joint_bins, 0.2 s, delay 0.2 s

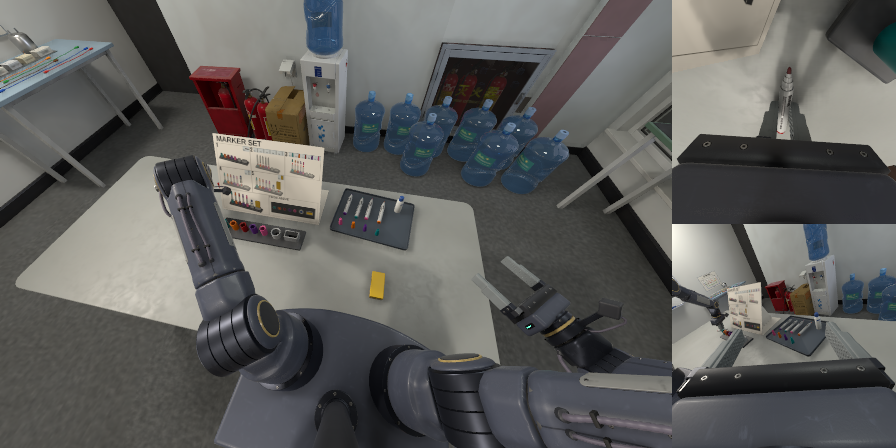R joints 68 8 0 136 65 84 33, 313 -279 288, 73 68 -11, 64 -73 -24, 110. L joints 35 60 -22 53 -19 50 86, 437 672 18, -16 30 -94, -89 -47 0, 14. Torso joints 498. Base. Head 14 56. Camera 41 18 760, 54 14 -83, 24 -97 0

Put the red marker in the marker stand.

128 128 128 128 128 128 128 255 126 119 128 134 129 130 127 1 128 128 128 128 128 128
